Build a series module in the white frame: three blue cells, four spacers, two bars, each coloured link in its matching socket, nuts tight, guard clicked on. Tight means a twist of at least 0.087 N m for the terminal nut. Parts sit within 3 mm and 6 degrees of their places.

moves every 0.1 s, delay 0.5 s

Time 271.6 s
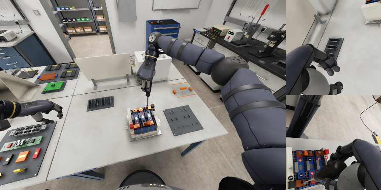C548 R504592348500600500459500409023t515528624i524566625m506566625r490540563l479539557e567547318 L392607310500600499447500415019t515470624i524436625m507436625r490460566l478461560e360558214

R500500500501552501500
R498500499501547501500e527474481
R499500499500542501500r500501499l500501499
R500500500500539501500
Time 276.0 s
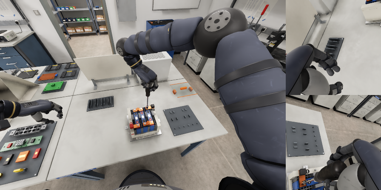C548 R504592348501600501591500458027t513525625i524566626m506567625r490543556l478542551e538518312 L392607310500600499447500415019t515470624i524436625m507436625r490460566l478461560e360558214

R501500500500446500500r500497504l501499506
R501500500500446500500r500499505e541489491
R501500500500446500500l500499504
R501500499500446500500l500500502
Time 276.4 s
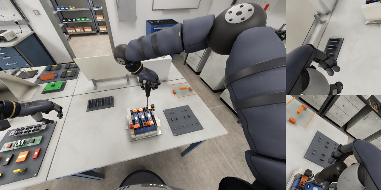C548 R504592348501600500597499523040t514519625i524574626m506575625r490542557l478541552e546516312 L392607310500600499447500415019t515470624i524436625m507436625r490460566l478461560e360558214

R501500499499446501500r500500501e552508489
R501500500499448501500
R501500501500450501500e541513488
R501501501500456501500
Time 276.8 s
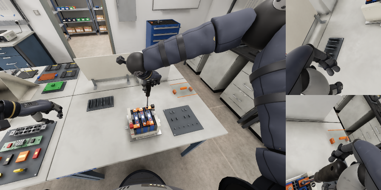C548 R504592348501600500549500587044t514517625i524576625m506576625r490540564l479539558e562512309 L392607310500600499447500415019t515470624i524436625m507436625r490460566l478461560e360558214

R501500501500463500500
R500500501500466500500
R500500501500466501500e515526502
R501500502500466501500e515541506
